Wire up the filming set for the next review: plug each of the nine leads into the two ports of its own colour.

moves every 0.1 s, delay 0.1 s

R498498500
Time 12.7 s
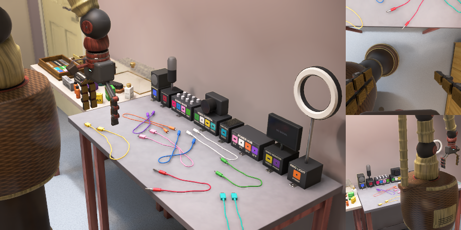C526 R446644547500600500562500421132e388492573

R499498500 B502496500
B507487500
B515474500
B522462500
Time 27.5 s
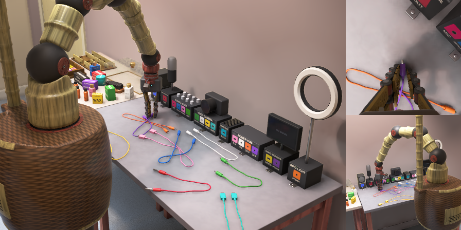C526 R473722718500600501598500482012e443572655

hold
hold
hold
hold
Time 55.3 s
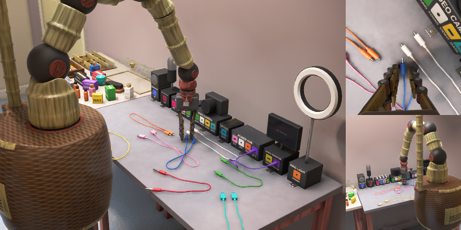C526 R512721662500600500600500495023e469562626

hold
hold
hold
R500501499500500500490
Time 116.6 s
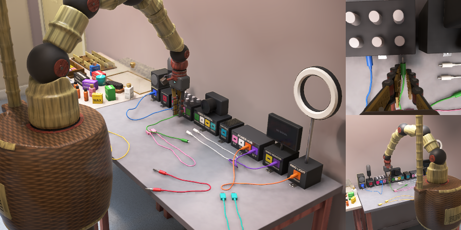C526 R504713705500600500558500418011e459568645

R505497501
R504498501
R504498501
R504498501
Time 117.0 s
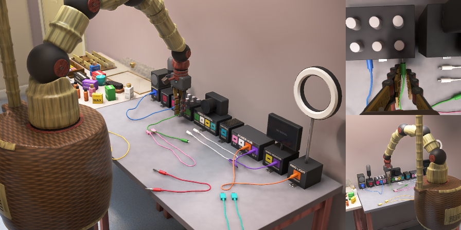C526 R506713706500600501558500418011e460569645

R505497502
R505497502
R506497503501500499500
R508496505
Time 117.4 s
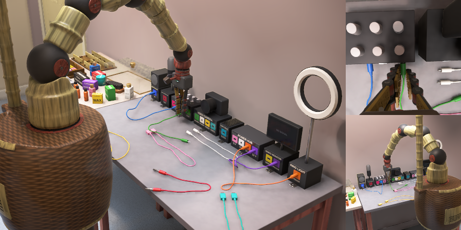C526 R507713707500600500558500418011e461570646

R510496506502500498500
R512495507
R513494508
R514493508502500497500
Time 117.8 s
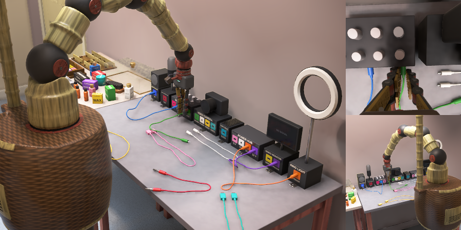C526 R509713708500600500558500418011e462572646

R514493509503500496500
R513493508
R509494506503501497500
R504495503502501498500
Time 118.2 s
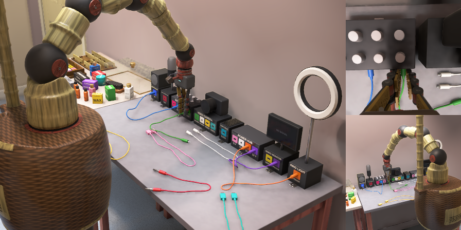C526 R510713708500600500559500419011e463573647

R500496499501501499500
R497498497501500500500
R496498496
hold
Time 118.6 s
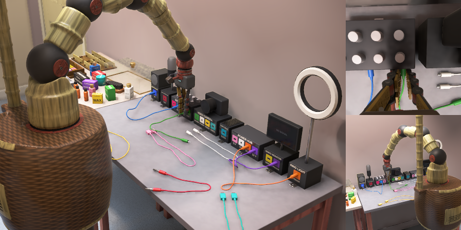C526 R510713708500600501558501419011e462571646

hold
R498498497499501500510
R499498498499501500509
R500498498500500501500
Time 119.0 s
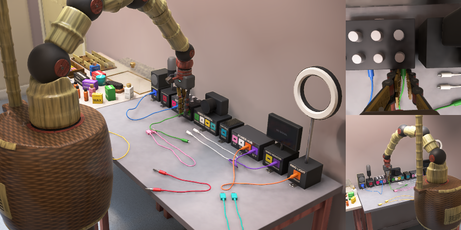C526 R510713708500600501558500418011e462571646

hold
hold
R499498498
hold
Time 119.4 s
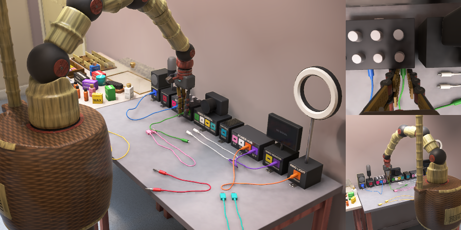C526 R510713708499600501558501419020e462571646

hold
hold
R498492497
R495485495
R491471492500501499500
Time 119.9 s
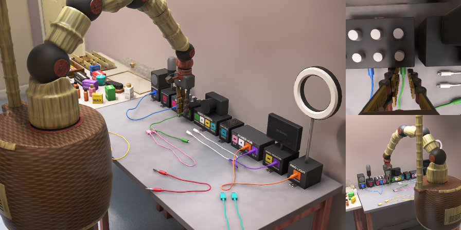C526 R509712708499600501558501419020e462571646

R487462487500502500530
R487457479500509500500
R489461468500517500500
R495472457499528500500
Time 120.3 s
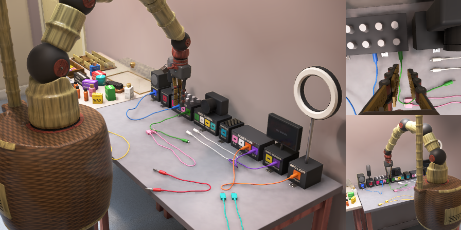C526 R504696700501600501548501412021e456554638

R500484450499537501500
R504494446499543501500
R506498445500545501500
R506503446500545500500
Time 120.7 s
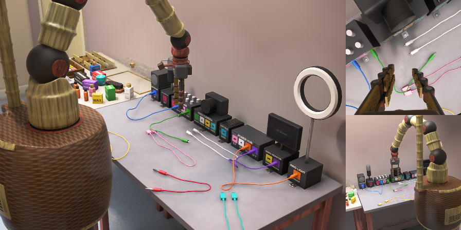C526 R506692680500600501495501400050e456545626

R505509448499543500500
R504520456499536500500
R504527467499527500500
R502526481499515500500
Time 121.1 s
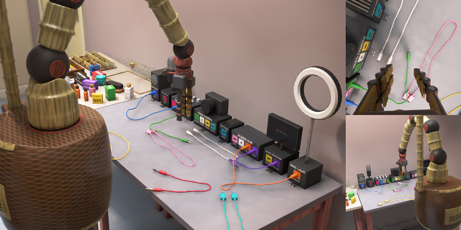C526 R508700662500600501447501416050e460546620

R501518492499507500500
R500507498
hold
R499498498
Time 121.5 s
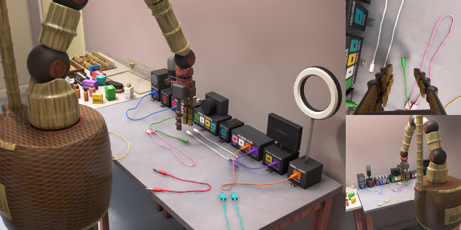C526 R508705660500600500441500419050e462549620

hold
hold
R500506499500500500476
R499515499500501500500
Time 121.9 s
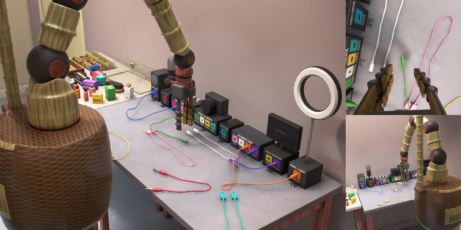C526 R508706660500600500441500419050e463550621

R498528498500502500500
R499534498
R500532498
R500522499
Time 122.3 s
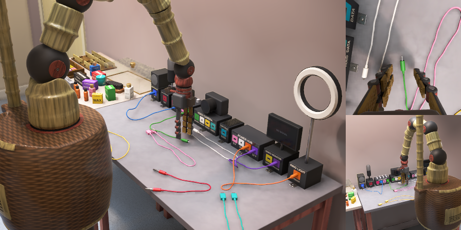C526 R508718660500600499440499420043e467559624

R500511499
R499505498
R499502498
hold
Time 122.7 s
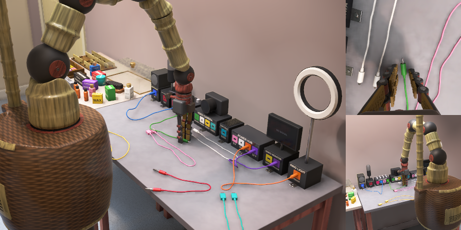C526 R508721660500600500440501420026e468561625

hold
R499502498500500500490
R499502498500500500490
R499502498500500500490
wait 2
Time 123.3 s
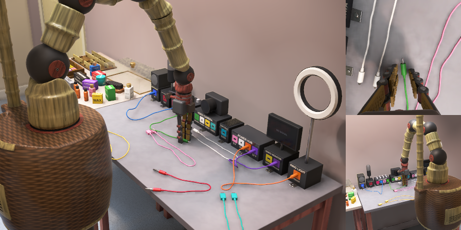C526 R508721660500600501440501420024e468561625

R499502498500500500476
hold
hold
hold
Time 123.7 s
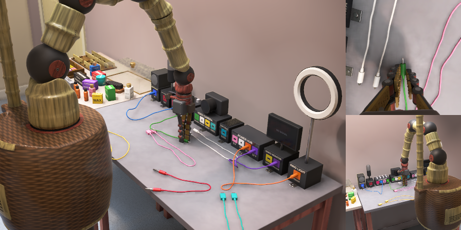C526 R508722660500600501440501420011e468561625

hold
hold
hold
R498494498
R499487498
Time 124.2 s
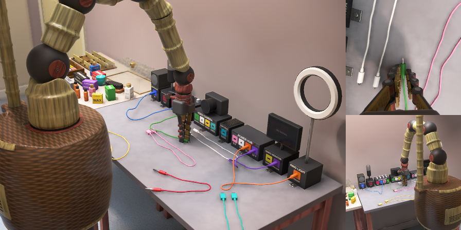C526 R508722660501600501440501420011e468561625

R500473502500496500500
R501463507500490500500
R502463517500478500500
R503472525500468501500
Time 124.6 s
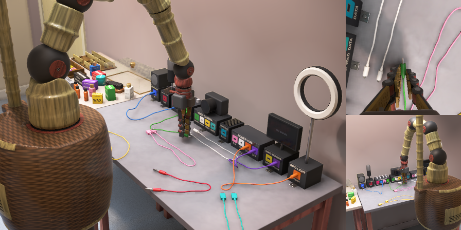C526 R508713661501600501445501417011e465555623

R505486532500460501500
R506494536500455501500
R505499537500453500500
R505498537501453500500
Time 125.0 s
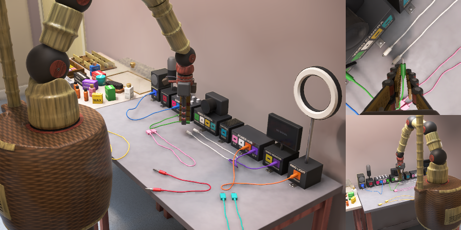C526 R510707675499600500502500400011e463556630

R504501532501459500500
R506505527501466500500
R506511518501478500500
R507514511501488500500
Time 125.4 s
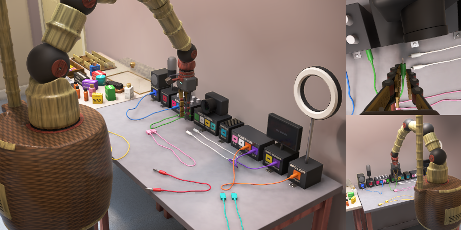C526 R512708688500600500553500415011e464562636

R505512505
R503507502
R501502500501500499500
hold
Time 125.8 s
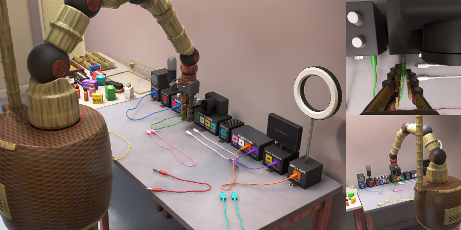C526 R514713691499600500558500418011e465566638

hold
Re501510501
hold
hold
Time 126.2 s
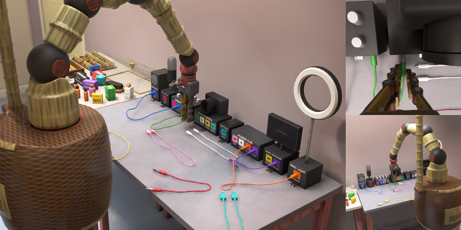C526 R513714691500600500558500418011e465566637

hold
hold
R502497500500499500500
R505497502500498500500
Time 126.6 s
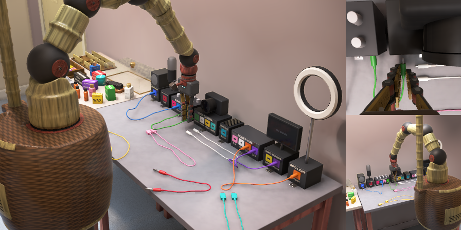C526 R514713691500600500558500419011e465566637

R506497503
R505498502
R504499502
R504498502
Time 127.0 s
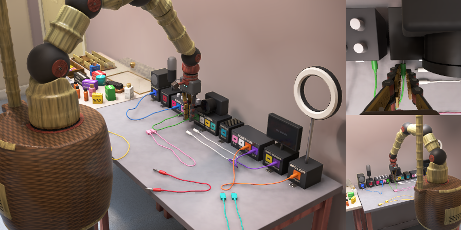C526 R516713693500600500559500419011e466568638

R504498502
R505497502501500499500
R507497504
R509496505
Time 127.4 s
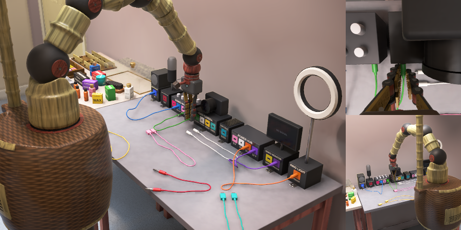C526 R517713694500600500559500419011e467569639

R510496506502500499500
R512495507502500498500
R514494509502500497500
R516493510502500496500
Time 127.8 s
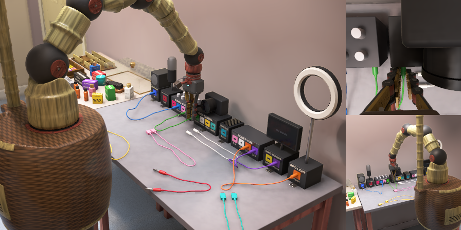C526 R519713695499600500559500419011e468571639

R513493509503500496500
R513493508
R509494506503500497500
R506495503502500498500
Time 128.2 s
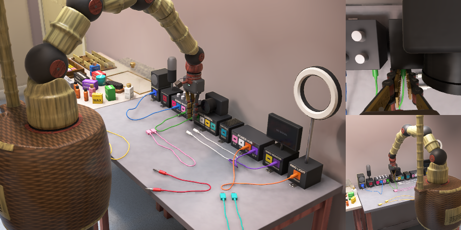C526 R519713695500600500559500419011e468571640

R501497500502500499500
R498498498501500500500
R497498497
hold
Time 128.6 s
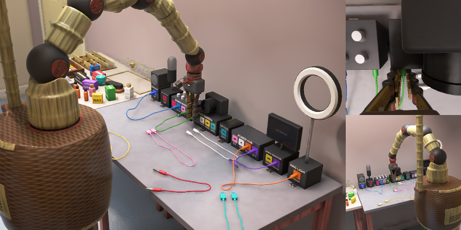C526 R519713695499600500559501419011e468570639

hold
R499498498500500500510
R500498498500500500509
hold
hold
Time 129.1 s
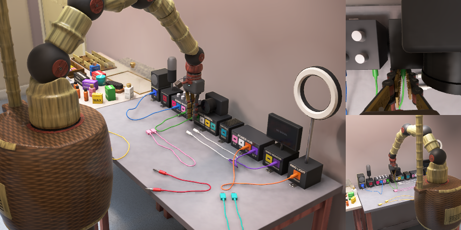C526 R519713695500600501559501419011e468570639

hold
hold
hold
hold
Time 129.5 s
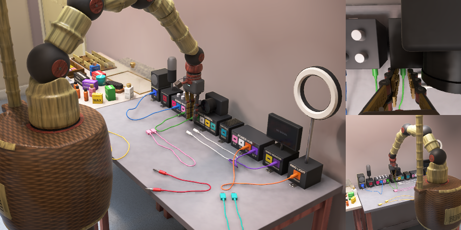C526 R519713695500600500559501419020e468570639

hold
R497493497
R493487494
R489480491
R486477487500497500530
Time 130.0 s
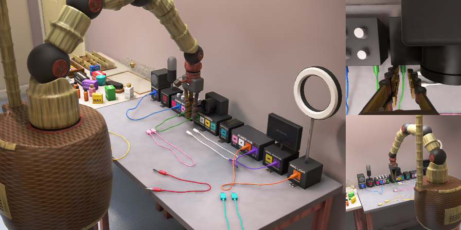C526 R518710694500600501559501419020e467567638

R489481486500489500500
R494489486500479500500
R501497485500468501500
R506499484500459501500
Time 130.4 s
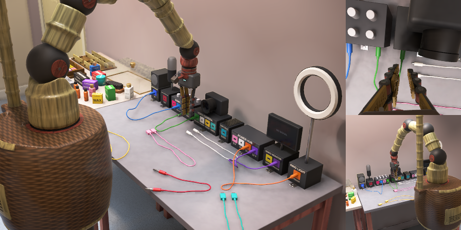C526 R514705689500600501574500433020e463560634

R508500482500454500500
R509498483500452500500
R510498484500452500500
R511498485500452500500
